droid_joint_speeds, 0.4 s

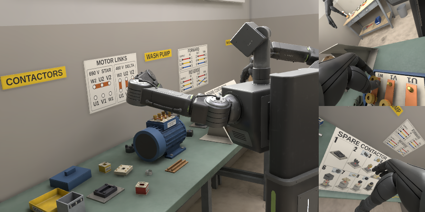R joints 170 74 -134 134 -83 81 -124, 382 -265 302, 0 0 -100, 100 0 0, 81, tips 13 -10 103, 18 89 104, 3 90 105, -11 90 102, -24 88 86. L joints 107 42 -102 83 138 -79 -73, 509 144 200, 1 0 -100, 33 94 0, 4, tips 15 -29 104, 13 -52 105, 6 -38 53, -9 -36 47, -19 -35 43. Torso joints 640. Base. Camera -795 920 599, 85 -47 -23, -50 -86 -7

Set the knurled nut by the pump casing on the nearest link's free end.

[0.00, 0.00, 0.00, 0.00, 0.00, 0.00, 0.00, 0.00, 0.000, 0.000, 0.000, 0.000, 0.000, 0.000, 0.000, 0.000, 0.000, 0.000, 0.000, 0.000, 0.000, 0.000, 0.000, 0.01, -0.01, 0.00, -0.02, 0.00, 0.01, 0.02, 0.95, 0.005, 0.029, 0.009, -0.004, -0.033, 0.012, 0.000, 0.000, 0.000, 0.000, 0.000, 0.000, 0.000, 0.000, 0.000, 0.000, 0.000, 0.000, 0.000]
